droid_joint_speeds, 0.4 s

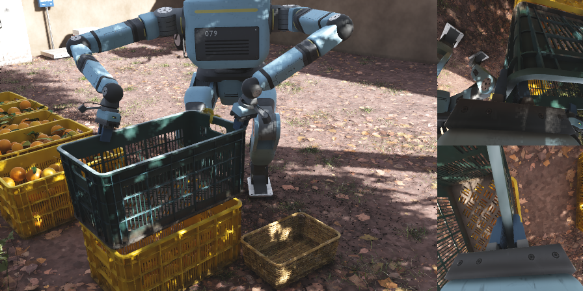R joints 72 59 -93 97 54 -68 -86, 630 -446 564, 31 -22 -92, -71 -70 -7, 14. L joints 92 24 -118 93 112 -53 101, 548 66 576, -22 -28 -93, 70 -71 5, 14. Torso joints 9. Camera 2185 125 1149, -93 -8 -37, -7 100 -3

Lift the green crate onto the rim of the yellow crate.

[-0.01, 0.02, -0.01, 0.02, -0.02, 0.02, 0.00, 1.00, -0.01, 0.00, 0.00, 0.03, -0.05, 0.03, 0.04, 1.00, 0.005]
